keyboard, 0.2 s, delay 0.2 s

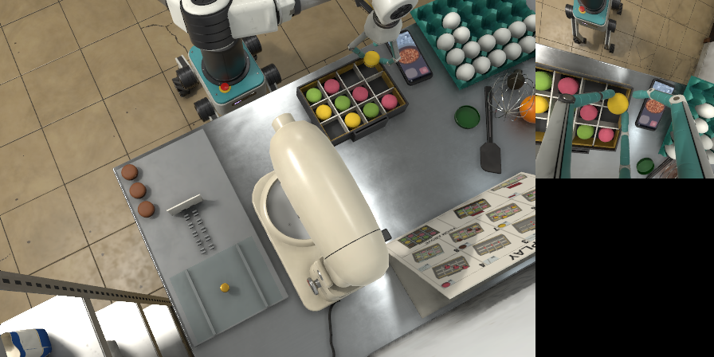R 241 1097 664, 5 98 17, 97 -9 21, 41, tips 0 -28 199, 21 12 198, -25 15 199. Base. Camera 1189, -3 96 28, 100 3 0

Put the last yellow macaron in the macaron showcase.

> f1 x15
